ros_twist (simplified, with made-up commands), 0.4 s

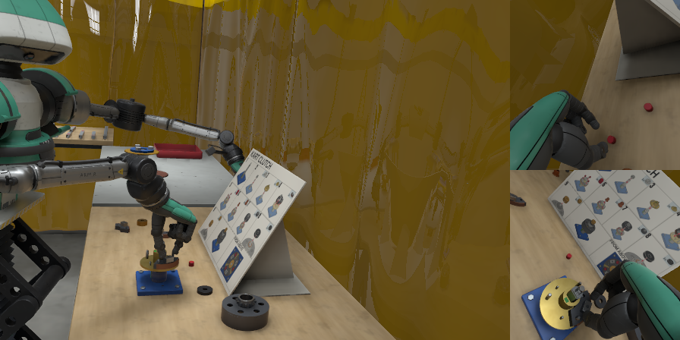R 441 -182 952, -3 5 -100, 74 67 1, 9, tips 15 30 124, 15 63 125, 7 45 62, -10 43 55, -22 42 51. L 624 362 914, 0 0 -100, -77 63 0, 11, tips 15 -28 124, 15 -65 125, 6 -44 74, -10 -40 66, -21 -39 60. Base. Camera 532 -1151 1337, 8 98 -20, 99 -6 9

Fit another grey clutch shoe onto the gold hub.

right_twist: {linear: {x: -0.033, y: 0.076, z: 0.140}, angular: {x: -0.02, y: -0.01, z: 0.49}}
right_gripper: {position: 0.015}
right_thumb: {thumb_x: 0.001, thumb_y: -0.006, thumb_z: 0.000}
right_index: {index_x: 0.000, index_y: 0.008, index_z: 0.000}
right_middle: {middle_x: 0.000, middle_y: -0.004, middle_z: 0.015}
right_ring: {ring_x: 0.001, ring_y: -0.006, ring_z: 0.014}
right_little: {little_x: 0.001, little_y: -0.005, little_z: 0.011}
left_twist: {linear: {x: 0.000, y: 0.000, z: 0.000}, angular: {x: 0.00, y: 0.00, z: 0.00}}
left_gripper: {position: 0.011}
left_thumb: {thumb_x: 0.000, thumb_y: 0.000, thumb_z: 0.000}
left_index: {index_x: 0.000, index_y: 0.000, index_z: 0.000}
left_middle: {middle_x: 0.000, middle_y: 0.000, middle_z: 0.000}
left_ring: {ring_x: 0.000, ring_y: 0.000, ring_z: 0.000}
left_little: {little_x: 0.000, little_y: 0.000, little_z: 0.000}
cmd_vel: {linear: {x: 0.000, y: 0.000}, angular: {z: 0.000}}
